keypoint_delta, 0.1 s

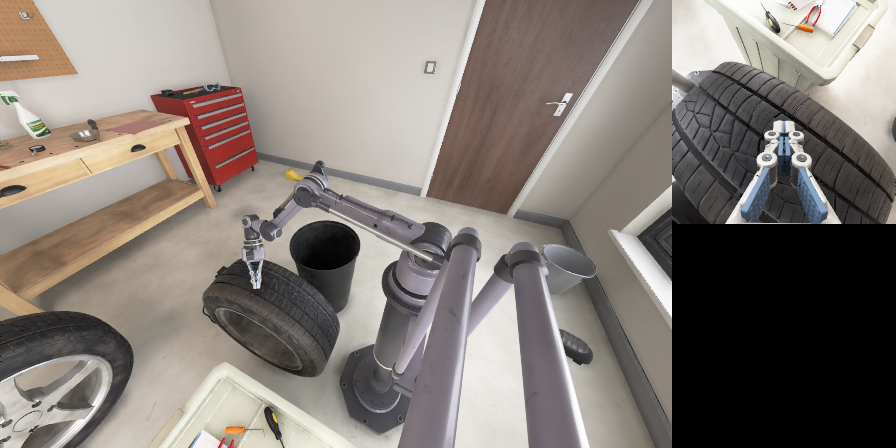R -300 720 503, 6 82 -56, -98 -7 -20, 0. Camera 1396, 0 64 76, 100 0 0

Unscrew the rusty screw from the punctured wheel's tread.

R498503496498500500498500500
